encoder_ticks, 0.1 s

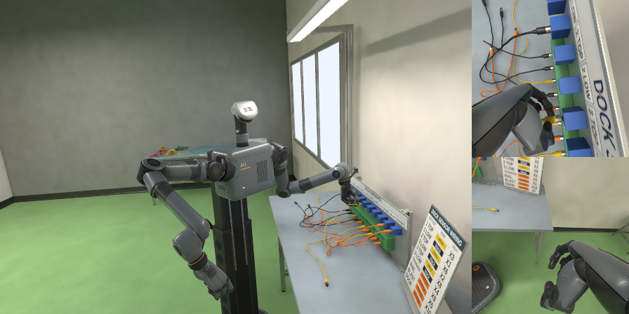R joints 14 106 -39 106 123 -47 -16, 421 -450 195, -38 17 -91, 89 34 -30, 12, tips 18 26 107, 26 66 109, 6 44 75, -13 40 67. L joints -20 21 33 125 32 -101 153, 350 545 174, 78 -2 -63, 62 -17 77, 0, tips 12 -35 107, 25 -56 112, 6 -45 64, -14 -43 57. Torso joints 811. Base. Camera 1196 -892 849, -79 58 -22, 60 79 -9
2211,3256,1605,3259,3452,1514,1869,12,18,26,107,26,66,109,6,44,75,-13,40,67,1823,2286,2423,3466,2408,903,3785,0,12,-35,107,25,-56,112,6,-45,64,-14,-43,57,811,0,0,2048

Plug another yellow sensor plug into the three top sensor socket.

2212,3252,1605,3257,3449,1512,1870,13,18,26,107,26,67,109,6,44,74,-13,40,68,1812,2279,2424,3478,2404,917,3775,0,18,-40,104,25,-50,104,6,-45,70,-14,-42,62,811,0,0,2047
